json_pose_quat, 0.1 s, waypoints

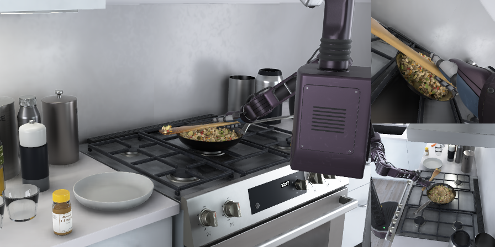R 411 -495 91, 32 -12 -94, 68 -67 31, 0, tips 54 81 67, 19 39 58, 4 39 55, -10 37 51, -24 40 48. Camera -8 1107 580, 32 -91 -26, -94 -34 2
{"arm": {"position": [0.411, -0.495, 0.091], "rotation": [0.120, 0.904, 0.390, 0.125], "gripper": 0.000, "thumb": [0.054, 0.081, 0.067], "index": [0.019, 0.039, 0.058], "middle": [0.004, 0.039, 0.055], "ring": [-0.010, 0.037, 0.051], "little": [-0.024, 0.040, 0.048]}}

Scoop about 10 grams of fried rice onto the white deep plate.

{"arm": {"position": [0.473, -0.456, 0.075], "rotation": [0.107, 0.856, 0.486, 0.143], "index": [0.018, 0.040, 0.056], "middle": [0.004, 0.040, 0.053], "ring": [-0.010, 0.038, 0.050], "little": [-0.025, 0.040, 0.048]}}
